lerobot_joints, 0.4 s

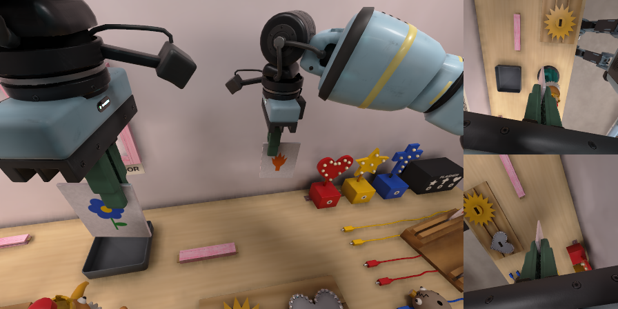R joints 127 20 -85 80 -80 101 -28, 541 -91 1096, 0 0 -100, 100 -1 0, 3. L joints 155 36 -93 117 -51 94 -8, 342 126 1181, 0 2 -100, -100 0 0, 3. Torso joints 431. Base. Camera 187 -1 1354, 79 -1 -61, -1 -100 0
{"right_j1.pos": 126.7, "right_j2.pos": 20.1, "right_j3.pos": -84.9, "right_j4.pos": 79.7, "right_j5.pos": -79.7, "right_j6.pos": 101.3, "right_j7.pos": -28.4, "right_grip.pos": 3, "left_j1.pos": 155.0, "left_j2.pos": 35.7, "left_j3.pos": -93.5, "left_j4.pos": 117.3, "left_j5.pos": -51.2, "left_j6.pos": 94.1, "left_j7.pos": -8.5, "left_grip.pos": 3, "t1.pos": 431.2, "forward.pos": 0.0, "left.pos": 0.0, "turn_left.pos": 0.0}

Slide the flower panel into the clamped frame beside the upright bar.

{"right_j1.pos": 126.7, "right_j2.pos": 20.1, "right_j3.pos": -84.9, "right_j4.pos": 79.7, "right_j5.pos": -79.7, "right_j6.pos": 101.3, "right_j7.pos": -28.3, "right_grip.pos": 0, "left_j1.pos": 155.0, "left_j2.pos": 35.7, "left_j3.pos": -93.5, "left_j4.pos": 117.3, "left_j5.pos": -51.1, "left_j6.pos": 94.1, "left_j7.pos": -8.5, "left_grip.pos": 0, "t1.pos": 431.3, "forward.pos": -10.7, "left.pos": 71.4, "turn_left.pos": 1.2}
